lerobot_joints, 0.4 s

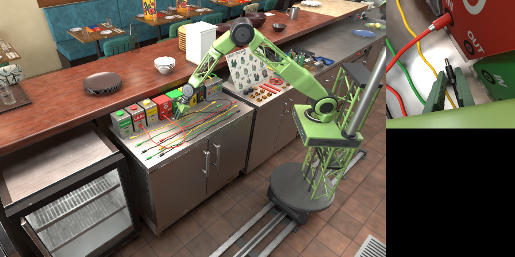R joints 0 48 100 23 9 -49, 986 8 874, 41 6 -91, 42 -90 13, 21. Torso joints 656. Base. Camera 756 1445 1913, 7 -79 -61, -100 -8 -1
{"j1.pos": 0.4, "j2.pos": 48.3, "j3.pos": 99.8, "j4.pos": 23.3, "j5.pos": 8.7, "j6.pos": -49.3, "grip.pos": 20, "t1.pos": 655.5, "forward.pos": 0.0, "left.pos": 0.0, "turn_left.pos": 0.0}

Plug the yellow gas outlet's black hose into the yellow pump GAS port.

{"j1.pos": 0.4, "j2.pos": 48.3, "j3.pos": 99.8, "j4.pos": 24.4, "j5.pos": 8.6, "j6.pos": -50.4, "grip.pos": 0, "t1.pos": 655.5, "forward.pos": 0.0, "left.pos": 0.0, "turn_left.pos": 0.0}
